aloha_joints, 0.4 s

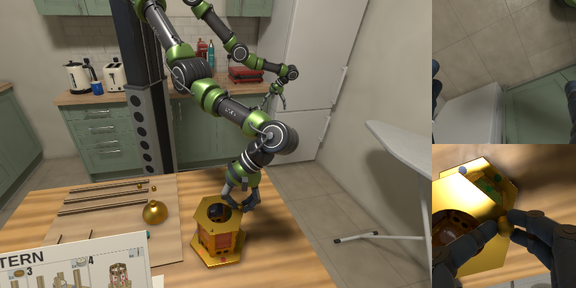R joints 31 43 42 -30 -111 -52, 547 -565 1020, 1 0 -100, 96 28 1, 10, tips 0 -15 145, 12 11 145, -12 12 146. L joints 18 37 41 -13 -116 -19, 568 399 953, 0 0 -100, -100 0 0, 126, tips 0 75 145, 12 -74 147, -12 -74 147. Torso joints 821. Base. Camera 601 -964 1484, -26 80 -54, 95 31 1
[0.310, 0.650, 0.707, -0.221, -2.019, -0.339, 1.00, 0.000, 0.075, 0.145, 0.012, -0.074, 0.147, -0.012, -0.074, 0.147, 0.548, 0.751, 0.729, -0.532, -1.931, -0.908, 0.08, 0.000, -0.015, 0.145, 0.012, 0.011, 0.145, -0.012, 0.012, 0.146, 0.821, 0.000, 0.000, 0.000]

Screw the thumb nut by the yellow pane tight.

[0.311, 0.647, 0.713, -0.221, -2.022, -0.340, 1.00, 0.000, 0.075, 0.145, 0.012, -0.074, 0.147, -0.012, -0.074, 0.147, 0.555, 0.777, 0.682, -0.495, -1.958, -0.832, 0.13, 0.000, -0.018, 0.145, 0.012, 0.015, 0.145, -0.012, 0.016, 0.146, 0.821, 0.000, 0.000, 0.000]
